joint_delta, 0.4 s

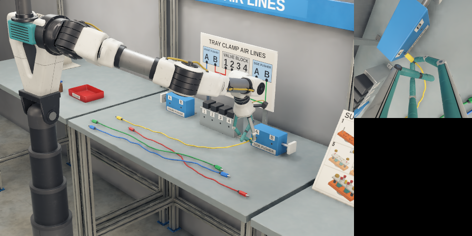R joints 55 64 -69 64 -97 53 -3, 634 -510 51, 36 2 -93, -93 -2 -36, 35, tips 0 53 154, 8 5 198, -8 3 198. Torso joints 492. Base. Camera -1097 -1633 980, 70 61 -38, 66 -75 0

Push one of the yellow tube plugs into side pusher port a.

R519467505446502513472490t500500500i490498497m511498496 B500500500
